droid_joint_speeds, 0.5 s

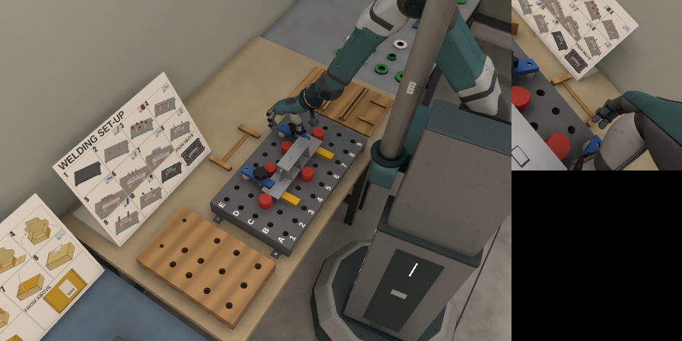R joints -90 34 126 -17 0, 44 489 933, 0 0 -100, 0 100 0, 64, tips 20 5 125, 23 84 125, 6 84 125. Torso joints 719. Base. Camera -893 151 2050, 54 25 -80, 42 -91 0

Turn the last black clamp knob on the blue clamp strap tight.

[0.13, 0.03, -0.08, 0.04, -0.01, 0.43, -0.005, 0.003, 0.000, 0.000, 0.000, 0.000, 0.000, 0.000, 0.000, 0.000, 0.000, 0.000, 0.002]
